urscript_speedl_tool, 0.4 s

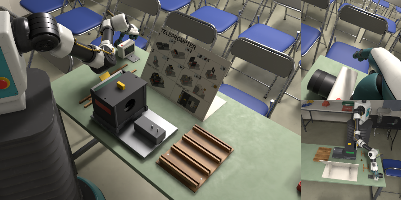R -129 954 1481, -25 94 24, 69 0 72, 96, tips 14 -17 121, 22 115 120, 4 120 123, -10 40 66, -21 39 59. Base. Camera 1067, 0 69 72, 100 0 0

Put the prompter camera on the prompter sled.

speedl(in_tool([-0.013, 0.001, 0.081, -0.02, 0.01, 0.02]), a=5)
rq_move(0)
set_thumb([0.000, 0.000, 0.000])
set_index([0.000, 0.000, 0.000])
set_middle([0.000, 0.000, 0.000])
set_ring([0.000, 0.000, 0.000])
set_little([0.000, 0.000, 0.000])
set_base([0.000, 0.000, 0.000])
